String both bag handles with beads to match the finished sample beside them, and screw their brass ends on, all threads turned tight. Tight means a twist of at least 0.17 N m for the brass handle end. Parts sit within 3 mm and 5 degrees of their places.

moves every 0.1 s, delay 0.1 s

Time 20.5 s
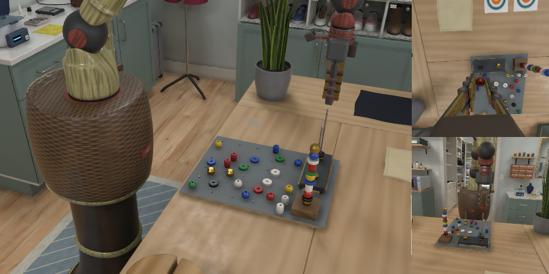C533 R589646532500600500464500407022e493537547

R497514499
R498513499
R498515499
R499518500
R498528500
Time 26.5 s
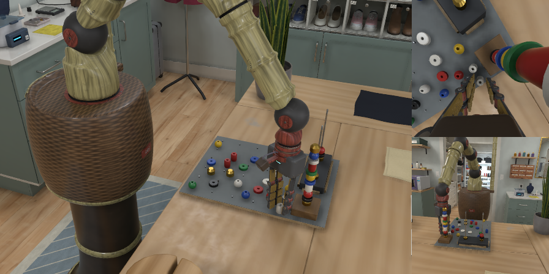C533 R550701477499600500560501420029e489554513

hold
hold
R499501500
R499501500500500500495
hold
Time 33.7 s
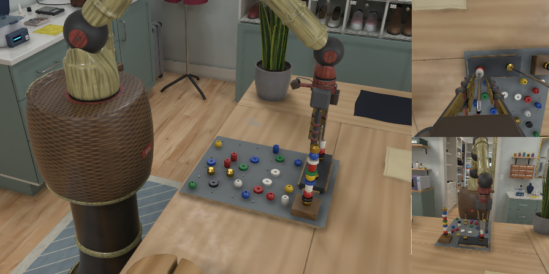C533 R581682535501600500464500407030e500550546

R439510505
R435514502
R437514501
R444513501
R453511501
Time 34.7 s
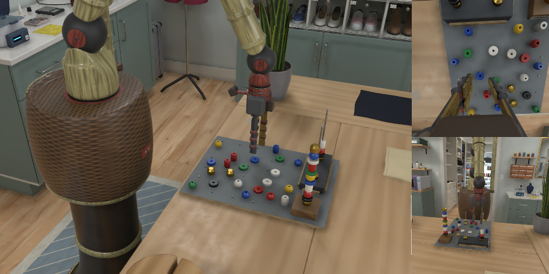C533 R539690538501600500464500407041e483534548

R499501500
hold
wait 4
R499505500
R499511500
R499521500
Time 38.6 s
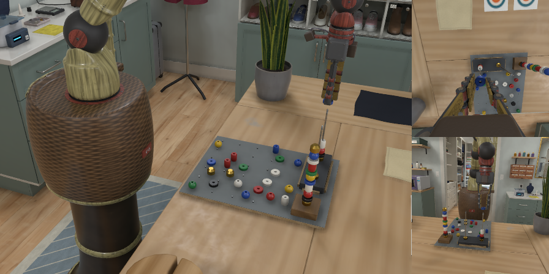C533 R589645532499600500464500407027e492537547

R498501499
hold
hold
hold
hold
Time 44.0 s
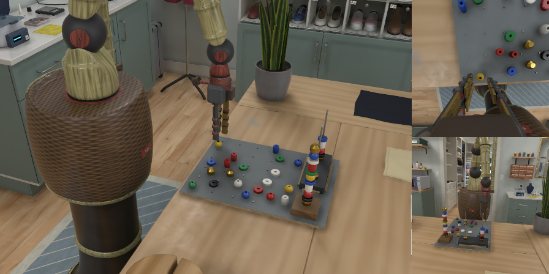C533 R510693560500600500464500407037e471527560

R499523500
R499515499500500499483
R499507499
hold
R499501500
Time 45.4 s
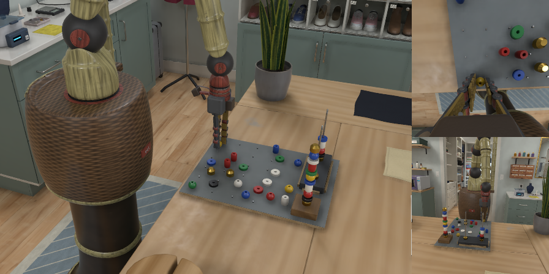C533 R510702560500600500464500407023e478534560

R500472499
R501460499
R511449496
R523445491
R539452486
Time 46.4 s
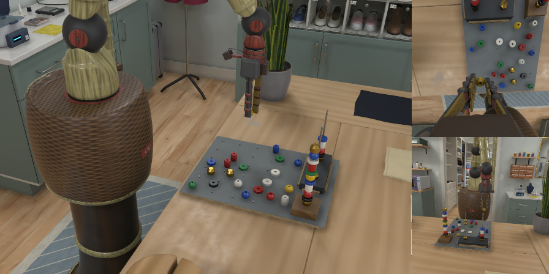C533 R537666550499600500464500407022e467520556

R559477479
R559476479
R559476479
R558477479
R551480482
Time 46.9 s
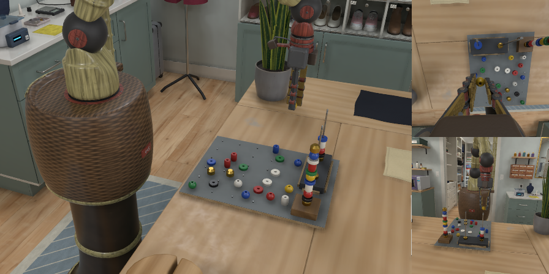C533 R568653540499600500464500407022e481528551

R543483485
R529488489
R517493493
R506497497
Re506501498
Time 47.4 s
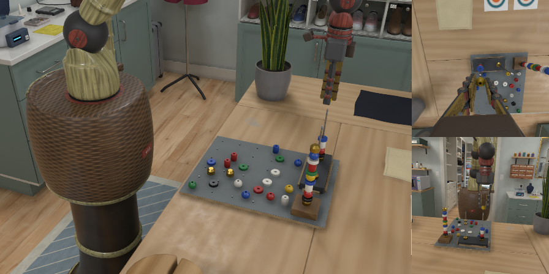C533 R588645533500600500464500407022e492537547

hold
R499501499
hold
hold
hold
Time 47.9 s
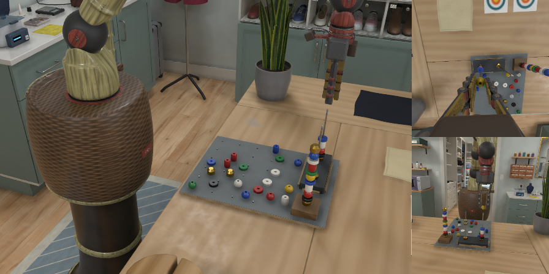C533 R589645532500600500464500407022e493537547

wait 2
R498505499
R498511499
R498515499
R498514499
R498514500
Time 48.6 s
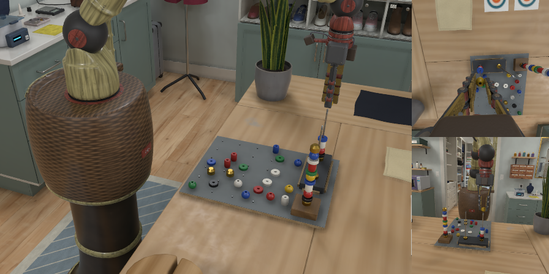C533 R589649532500600500464500407022e494538547

R498517500
R498527500
R499537499
R499543499
R499540499
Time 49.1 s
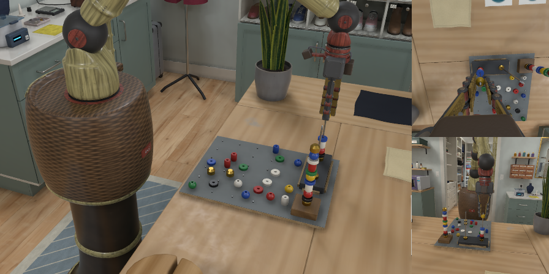C533 R588661532500600500464500407022e497543546

R498529500
R498517500500500499510
R498508500
R498504499
hold
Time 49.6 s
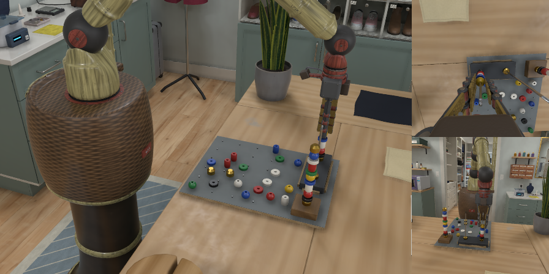C533 R589674532500600500464500407022e501549546

hold
hold
hold
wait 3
R493500501500500500509
R487499504
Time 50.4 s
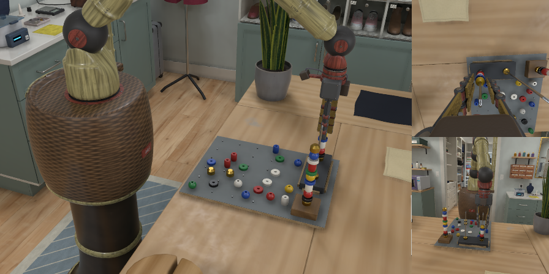C533 R589674532500600500464500407032e501549546

R476499508
R469500510500502500500
R465508509500508500500
R467516507500515500500
R466526506500521501500
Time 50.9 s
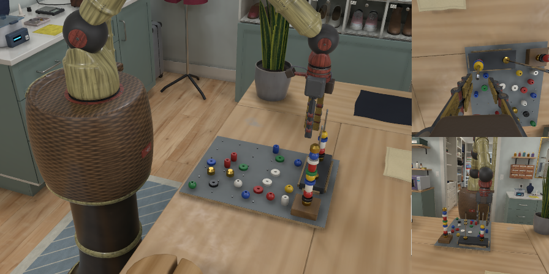C533 R577675536501600500460500408041e495542548

R466530506500524501500
R469528505501523500500
R474522504501519500500
R481514502500513500500
R488509501500508500500
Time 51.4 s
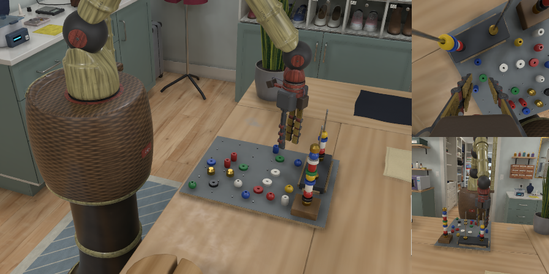C533 R562688539500600500429500430041e492542548

R494505500
hold
hold
hold
R499505500
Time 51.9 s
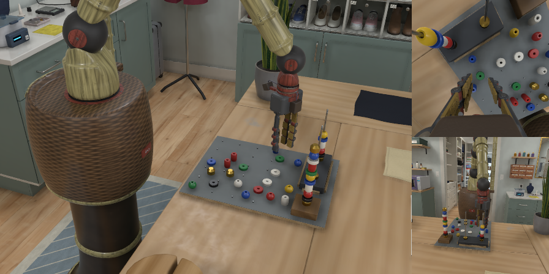C533 R559691540500600500424500435041e492542549

R499511500
R498521499
R499525499
R499522499
R499515500500500500484
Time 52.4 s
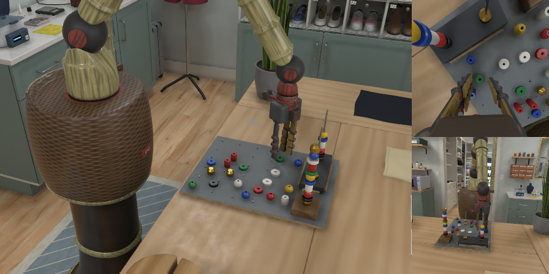C533 R559699540500600500424500435041e495547548

R499507500
R498504500
hold
hold
R499500499
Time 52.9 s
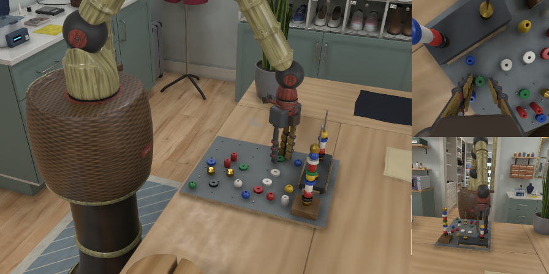C533 R559702540500600500424500435037e497550548

hold
R499500499500500499496
hold
hold
R498494500500500500490
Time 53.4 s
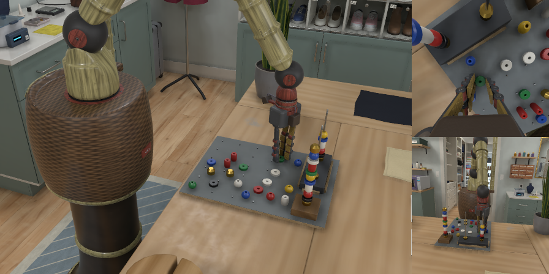C533 R559702540501600500424501435027e497549548

R499485500
R500469499
R502456498500498501500
R511444496500492500500
R520439495500485500500
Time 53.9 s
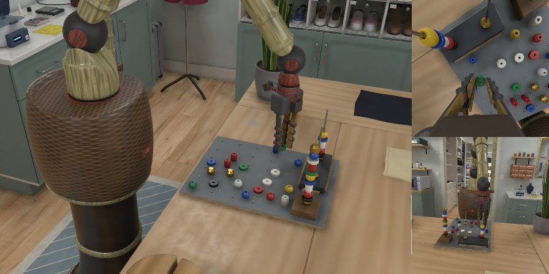C533 R560688539500600500426500433027e492542549

R526436493500481501500
R529437492500479501500
R530439492500479500500
R530443492500480500500
R533456491500485500500
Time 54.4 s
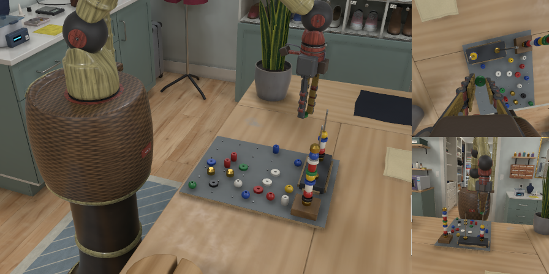C533 R574656536500600500452500412027e486532549

R535473490500490500500
R530490492500495500500
R521498494
R509500497500499499500
R501499498
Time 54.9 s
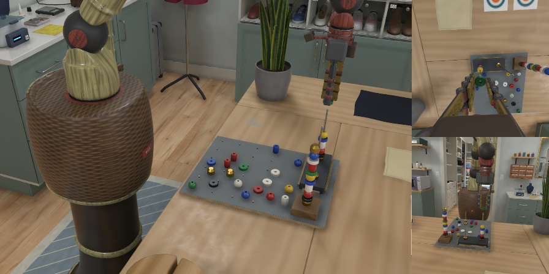C533 R588646532499600500464500407027e492537547

hold
hold
hold
hold
hold
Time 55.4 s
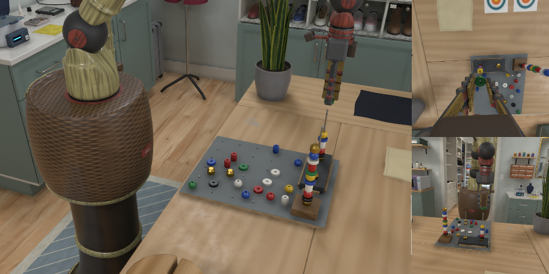C533 R589646532500600500464500407027e492537547

hold
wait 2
R498500499
hold
hold
R498506500
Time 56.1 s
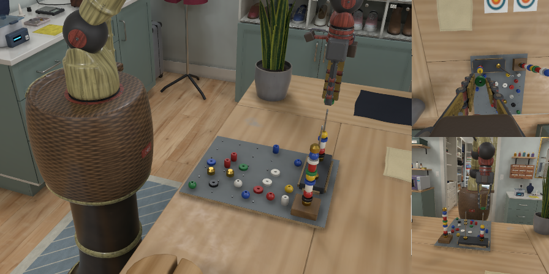C533 R588646532500600500464500407027e492537547

R498512500
R498515500
R498515499
R498518499
R498524499
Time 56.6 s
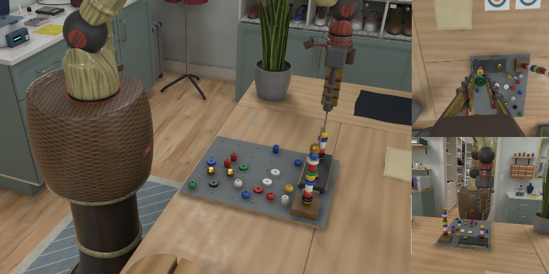C533 R588652532500600500464500407027e494539547

R498533499
R499539499
R498534500
R498522500500500500510
R498509499
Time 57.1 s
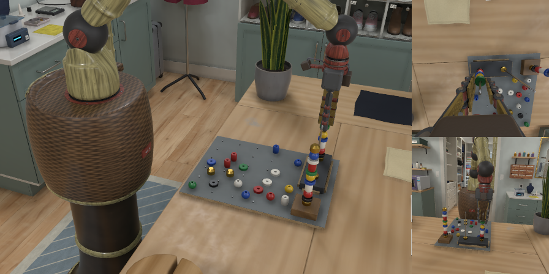C533 R589668532500600500464500407027e498546546

R498504499
hold
Re503498498
hold
hold
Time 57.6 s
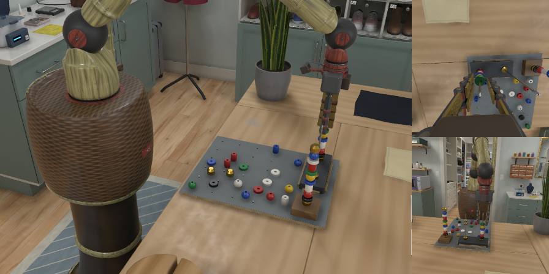C533 R588669532500600500464500407037e499547546

hold
hold
R492499502
R483499505
R469498510
R455499513500498499495
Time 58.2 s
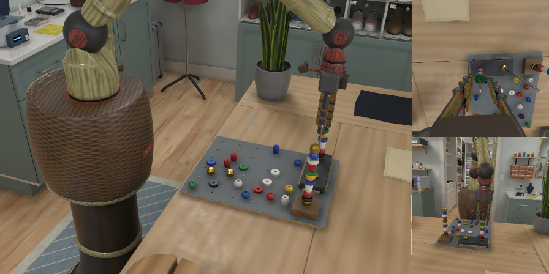C533 R586669533500600500464500407037e498544547

R442506513500493500500
R434515509500489500500
R433523504501485501500
R433527501501482501500
R434529500500481501500
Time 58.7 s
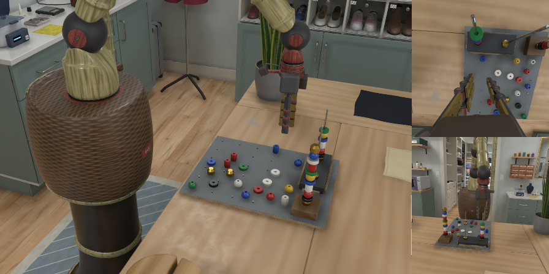C533 R557674539501600500478500402032e484531549

R435528500500482501500
R442524500500484501500
R452520500500486501500
R466515500500490501500
R479510500500494500500
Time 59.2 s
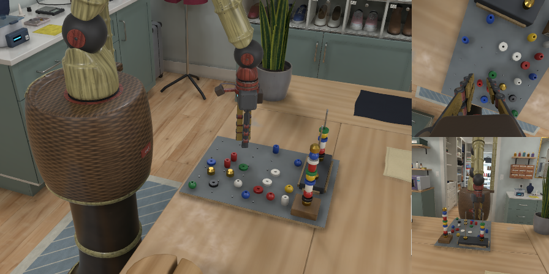C533 R527687539500600500508500400032e476528548

R490505500
hold
hold
hold
hold
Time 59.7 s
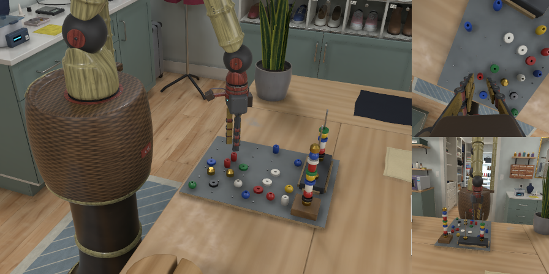C533 R522690540501600500514500401032e475528548

R498505499
R499511499
R499520500
R500526500
R499523500
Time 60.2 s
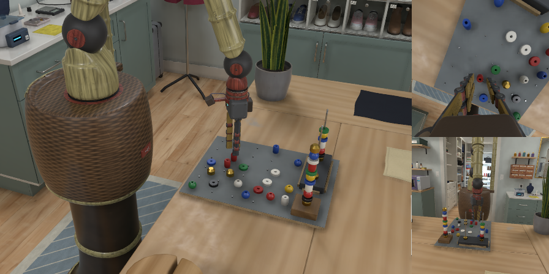C533 R522695539500600500513500401032e478531547

R499515500500500500484
R499507500
hold
R499501499
hold
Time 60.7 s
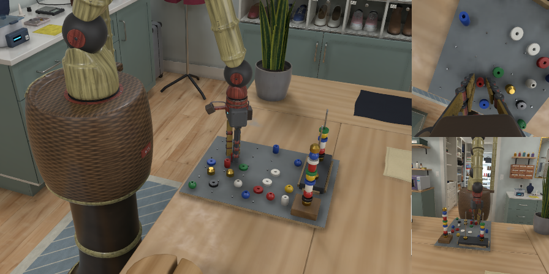C533 R522701540500600500513500401025e482536547

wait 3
R498501500500500500496
hold
hold
R499494500500500500490
R499486499
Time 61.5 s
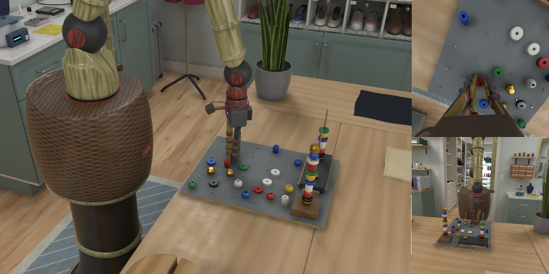C533 R522701539500600500513500401018e482536547

R501472499
R503462499500501500500
R517456498500504500500
R530457497501508500500
R544459495501511500500
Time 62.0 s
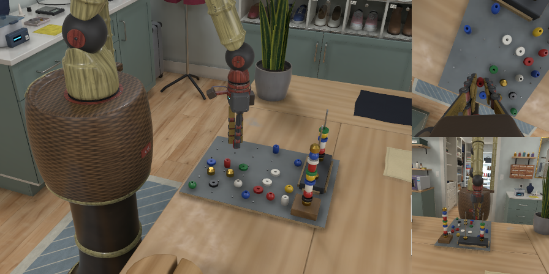C533 R525686539501600500511500401017e474527548

R551461494500513500500
R554460494500514500500
R554460494500514500500
R554460494500514500500
R553460494500514500500
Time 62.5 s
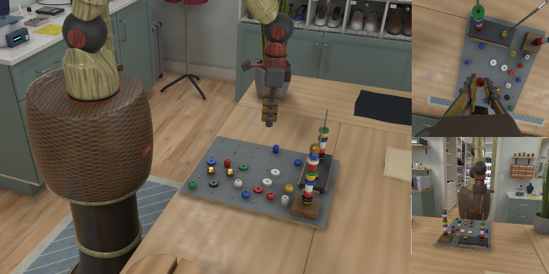C533 R550665536500600500489500401017e475524549

R554461494500514499500
R553464494500513499500
R550475495500509499500
R545486495500506499500
R533496496
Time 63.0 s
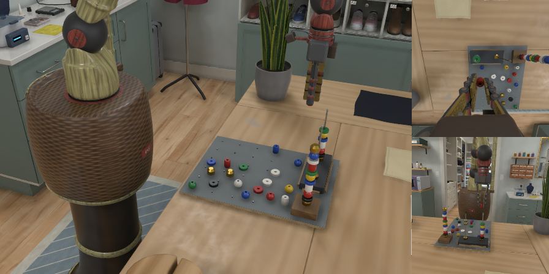C533 R578646533499600500467500406017e486530548

R520499497
R508500498
hold
hold
hold
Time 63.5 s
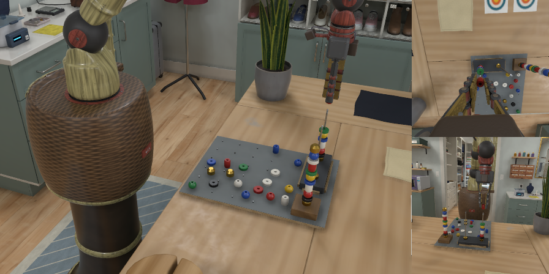C533 R589644532500600500465500407017e492536547

hold
hold
hold
R498506500
R498512500
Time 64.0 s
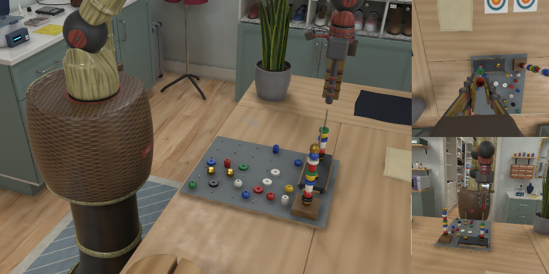C533 R589644532500600500465500406017e492536547

R498516500
R499514499
R498516499
R498519499
R498528499
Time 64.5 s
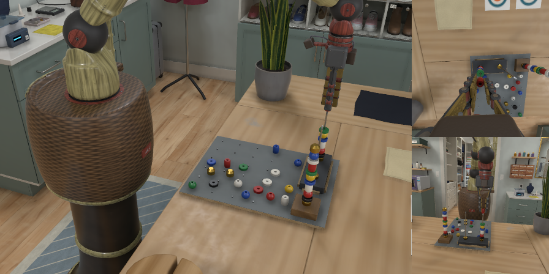C533 R589651532500600500465500406017e494539547

R499534499
R498531499
R499520500500500499510
R498508500
R498504499
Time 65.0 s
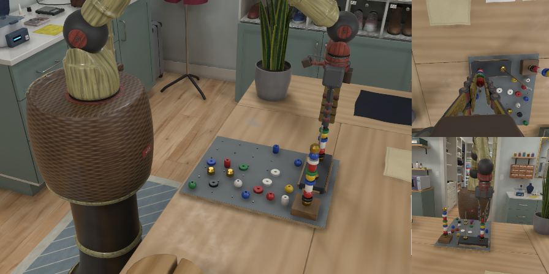C533 R589665532500600500465500406017e498545546

R498501499
hold
hold
hold
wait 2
R493499502500500500513
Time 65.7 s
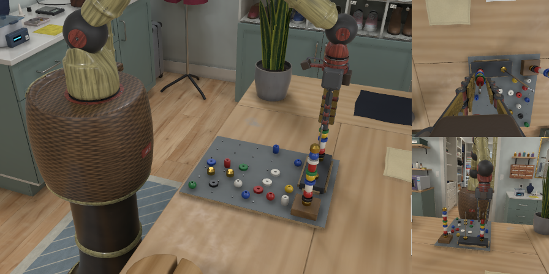C533 R589666532500600500465501406028e498545546

R485499504
R474500506
R466503505
R462513497
R462526487
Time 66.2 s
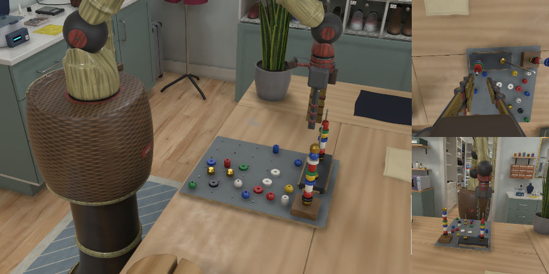C533 R578667535501600500465500406036e493539547

R460537478500500501500
R459542475
R460539476
R465533480
R476522486
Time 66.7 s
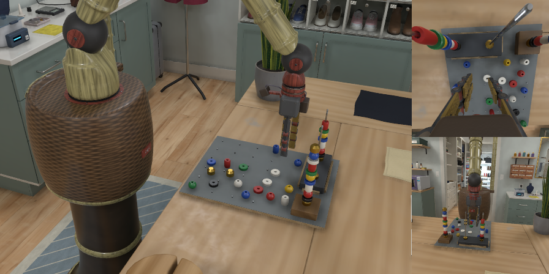C533 R558685524500600500465500406041e489540541

R485513491
R493506496
hold
hold
hold
hold
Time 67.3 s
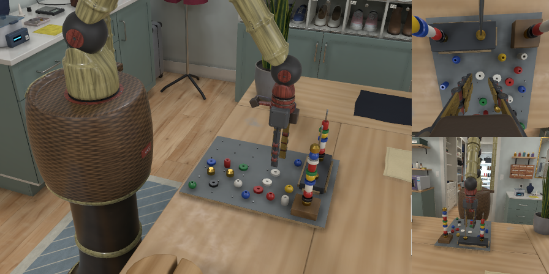C533 R553690521500600500465500406041e489541538

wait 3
R500505500
R500512500
R499521500
R499526500
R498523500
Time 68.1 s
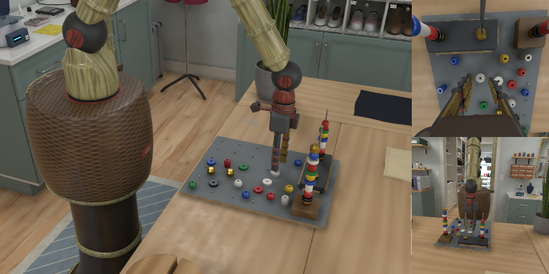C533 R553696521500600500465500406041e491544538

R499515500500500499484
R499507500
hold
hold
hold
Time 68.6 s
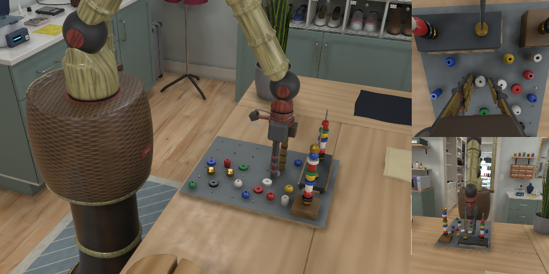C533 R553702521500600500465500406037e494548537

hold
hold
hold
R499501499500500500496
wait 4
R499494500500500500490
R499484500
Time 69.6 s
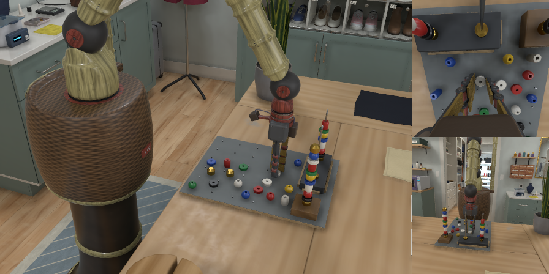C533 R553702521500600500465500406027e494549537

R501468500
R503455502
R514444505
R525440508
R534439511
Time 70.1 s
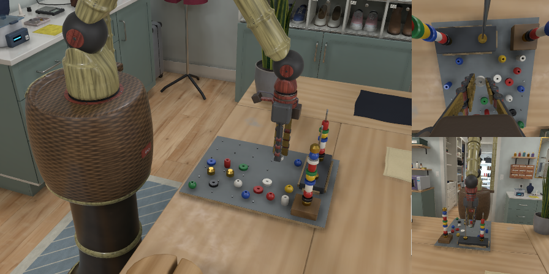C533 R556684522501600500465500406027e487538540

R536441512
R537441512
R537443512
R539456513
R540472514
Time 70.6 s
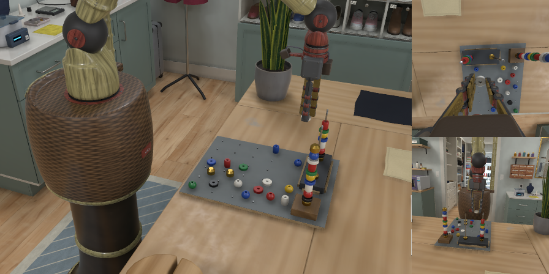C533 R574653528500600500465500406027e485531545

R532489511
R522497507
hold
R501500500
hold
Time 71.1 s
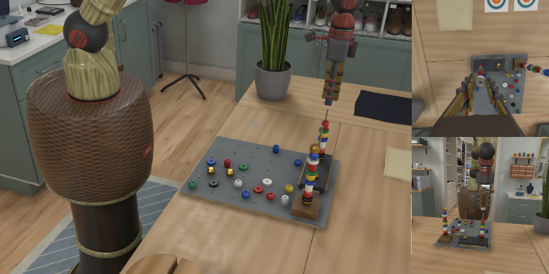C533 R589646532500600500465500406027e492537547

hold
hold
hold
hold
hold
